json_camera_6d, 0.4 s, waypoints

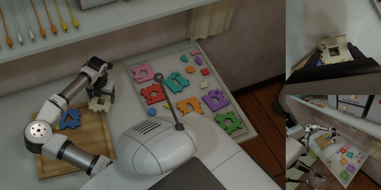R -177 14 1633, -1 55 84, 97 19 -11, 87. Base. Camera 1426, 1 -56 -83
{"arm": {"position": [-0.177, 0.014, 1.633], "rotation": [0.224, -0.814, 0.537, 0.975, 0.192, -0.115], "gripper": 0.087}, "base": [0.000, 0.000, 0.000]}

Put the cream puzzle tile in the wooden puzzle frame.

{"arm": {"position": [-0.224, 0.050, 1.622], "rotation": [-0.181, -0.823, 0.538, 0.983, -0.143, 0.113], "gripper": 0.087}, "base": [0.000, 0.000, 0.000]}
